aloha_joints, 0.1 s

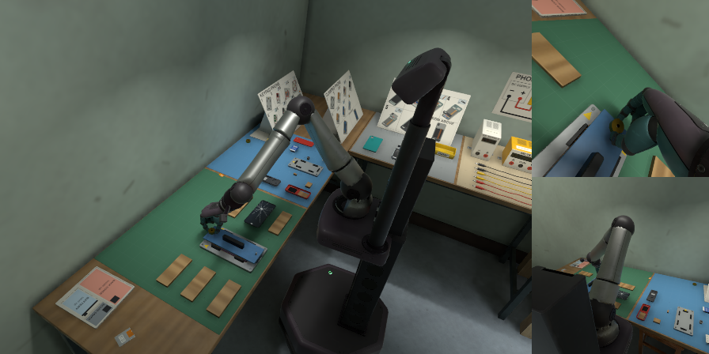R joints 0 45 50 104 -92 44 96, 515 290 48, -1 0 -100, 99 13 -1, 10, tips 15 30 124, 15 64 125, 7 45 62, -10 42 56, -22 42 51. Torso joints 610. Base. Camera 15 1042 1012, 29 -73 -62, -91 -40 5
[0.002, 0.785, 0.869, 1.811, -1.602, 0.776, 1.670, 0.10, 0.015, 0.030, 0.124, 0.015, 0.064, 0.125, 0.007, 0.045, 0.062, -0.010, 0.042, 0.056, -0.022, 0.042, 0.051, 0.610, 0.000, 0.000, 0.000]

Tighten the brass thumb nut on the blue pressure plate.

[-0.193, 0.833, 0.797, 1.663, -1.426, 1.143, 2.033, 0.00, 0.018, 0.046, 0.119, 0.017, 0.047, 0.119, 0.007, 0.045, 0.062, -0.010, 0.042, 0.056, -0.021, 0.041, 0.052, 0.611, 0.000, 0.000, 0.000]
